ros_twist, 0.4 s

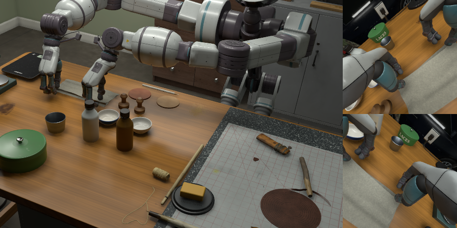R 698 -643 946, -14 -2 -99, 98 17 -14, 20, tips 21 37 153, 30 78 154, 6 78 155. L 693 -449 946, -14 0 -99, -97 19 13, 20, tips 22 -37 153, 30 -78 154, 6 -78 154. Camera 1947 360 1840, -78 -31 -54, -40 91 6

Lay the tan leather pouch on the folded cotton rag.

right_twist: {linear: {x: 0.005, y: -0.001, z: 0.001}, angular: {x: 0.00, y: -0.10, z: 0.00}}
right_gripper: {position: 0.021}
right_thumb: {thumb_x: 0.000, thumb_y: 0.000, thumb_z: 0.000}
right_index: {index_x: 0.000, index_y: 0.000, index_z: 0.000}
right_middle: {middle_x: 0.000, middle_y: 0.000, middle_z: 0.000}
left_twist: {linear: {x: 0.006, y: -0.001, z: 0.000}, angular: {x: -0.01, y: -0.10, z: 0.01}}
left_gripper: {position: 0.021}
left_thumb: {thumb_x: 0.000, thumb_y: 0.000, thumb_z: 0.000}
left_index: {index_x: 0.000, index_y: 0.000, index_z: 0.000}
left_middle: {middle_x: 0.000, middle_y: 0.000, middle_z: 0.000}
